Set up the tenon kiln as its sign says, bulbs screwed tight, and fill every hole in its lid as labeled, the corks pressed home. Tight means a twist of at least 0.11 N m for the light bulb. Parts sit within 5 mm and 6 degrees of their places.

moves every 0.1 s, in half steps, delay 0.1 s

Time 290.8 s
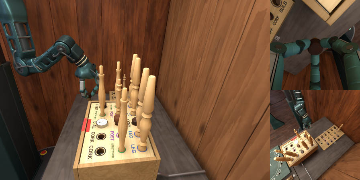C526 R448583398501600501404502473022t500482652i517510652m482510652e377559414

R495466386499534502500
R511478379499536502500
R523484375500536500500
R533486377498536499500
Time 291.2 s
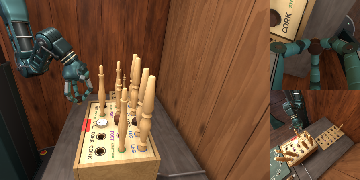C526 R449578373501600502400501499022t500482652i517510652m482510652e387558405

R544488382498534499500
R557488387497532501500
R566492391497530501500
R570494393498528499500
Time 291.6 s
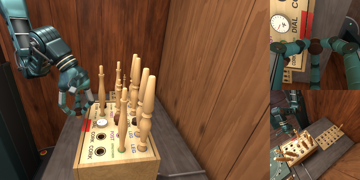C526 R460575348501600501403501524022t500482652i517510652m482510652e401551390

R571498395498526499500
R571500400497526501500t500533479i459477464m541478464
R569506420497520501500
R564510444498512499500
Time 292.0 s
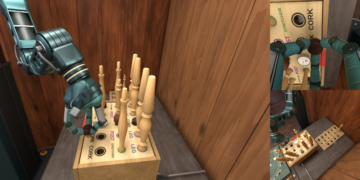C526 R474576327500600502409499541022t500482652i517510652m482510652e414540377

R548518468
R529522488496500498500
R513516499
R504506500i459478464m541478464
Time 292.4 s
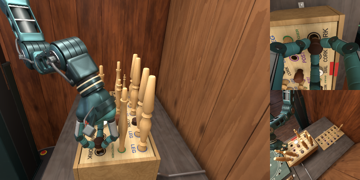C526 R481579323500600500410500543022t500482652i517510652m482510652e418535374

Ri459478464m541478464
Ri459478464m541478464
Ri459478464m541478464
R502506501i459478464m541478464
R500512500i459478464m541478464
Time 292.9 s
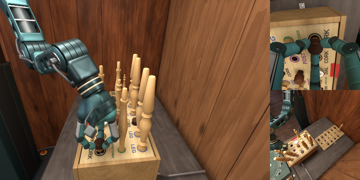C526 R482580322500600500410500543022t500482652i517510652m482510652e418535374

R500516500i459478464m541478464
R500516500i459478463m541478463
R500518500i459478463m541478463
R500518500i459478464m541478464
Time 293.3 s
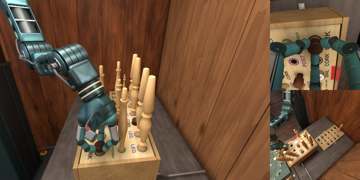C526 R482583323500600500410500543022t500482652i517510652m482510652e418535375

R501522498i459478464m541478464
R501524498i459478464m541478464
R498522499t500532479i459478464m541478464
R498530499i459478464m541478464
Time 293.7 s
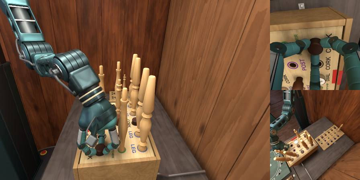C526 R482586323501600500410501543022t500482652i517510652m482510652e418536375

R501534498i459478464m541478464
R501534498t500533478i460477465m540477466
hold
hold
